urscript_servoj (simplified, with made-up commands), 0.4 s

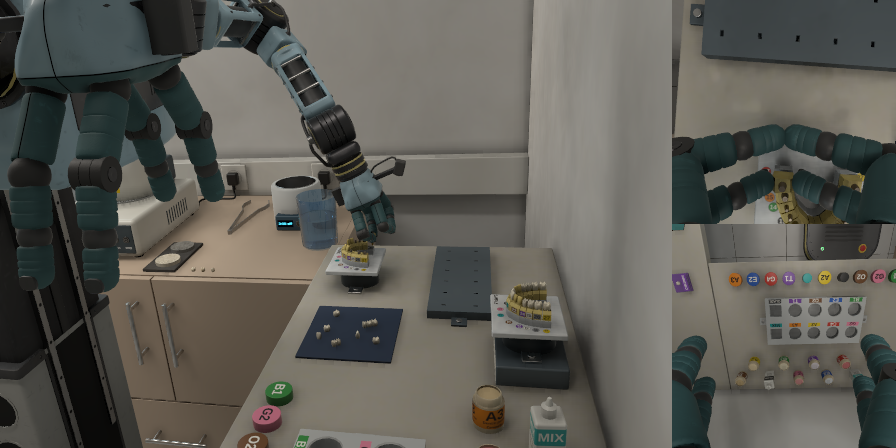R joints 19 107 -1 124 -66 96 122, 341 -359 375, 0 0 -100, 0 100 0, 112, tips 19 -66 131, 19 66 131, -19 66 131, -19 -66 131. L joints 74 86 -117 128 -146 48 -19, 369 331 68, 38 2 -93, 7 -100 1, 0, tips 19 7 109, 19 -7 108, -19 -14 109, -19 13 109. Torso joints 831. Base. Camera 541 -655 489, -24 90 -36, 97 23 -8
right: servoj([0.3352, 1.8601, -0.0196, 2.1658, -1.1576, 1.6768, 2.1374])
right: rq_move(0)
right: set_thumb([0.019, -0.066, 0.131])
right: set_index([0.019, 0.066, 0.131])
right: set_middle([-0.019, 0.066, 0.131])
right: set_ring([-0.019, -0.066, 0.131])
left: servoj([1.2924, 1.5037, -2.0452, 2.2399, -2.5438, 0.8339, -0.3361])
left: rq_move(255)
left: set_thumb([0.019, 0.007, 0.109])
left: set_index([0.019, -0.007, 0.108])
left: set_middle([-0.019, -0.014, 0.109])
left: set_ring([-0.019, 0.013, 0.109])
set_torso([0.831])
set_base([0.000, 0.000, 0.0000])

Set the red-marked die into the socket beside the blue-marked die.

left: servoj([1.2867, 1.4994, -2.0478, 2.2340, -2.5501, 0.8267, -0.3306])
left: set_thumb([0.019, 0.006, 0.108])
left: set_index([0.019, -0.005, 0.108])
left: set_middle([-0.019, -0.012, 0.108])
left: set_ring([-0.019, 0.011, 0.108])
set_base([0.000, 0.000, 0.0002])
